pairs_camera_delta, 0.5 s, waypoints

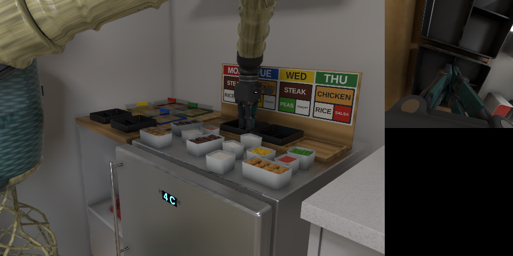R 186 -9 1064, 1 96 28, -73 19 -65, 2. Base. Camera 315, -1 -96 -27

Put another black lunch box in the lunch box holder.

position x=+0 y=+0 z=+0 rotation rx=+0.0 ry=-0.5 rz=-0.2 grip=+26 | base forward=+0 left=+0 turn_left=+0.0
